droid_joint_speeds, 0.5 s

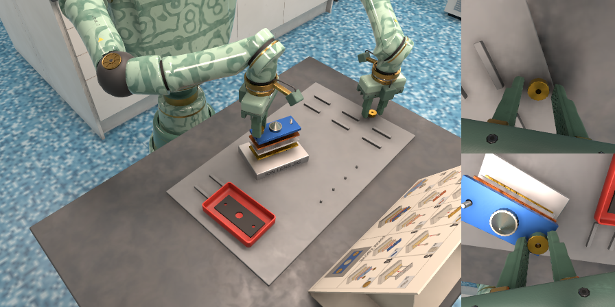R joints 82 11 -75 79 117 -122 -106, 506 -27 1014, 0 1 -100, 55 -83 -1, 24. L joints 83 46 -94 72 111 -89 34, 545 344 906, 0 1 -100, 34 94 1, 35. Torso joints 370. Base. Camera 1038 -434 1668, -57 35 -74, 54 84 -2

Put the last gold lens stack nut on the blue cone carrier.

[0.24, 0.04, -0.36, 0.01, 0.09, 0.37, 2.10, 0.83, 0.01, 0.00, 0.00, 0.00, 0.01, -0.01, 0.00, 0.82, 0.000, 0.000, 0.000, 0.000]
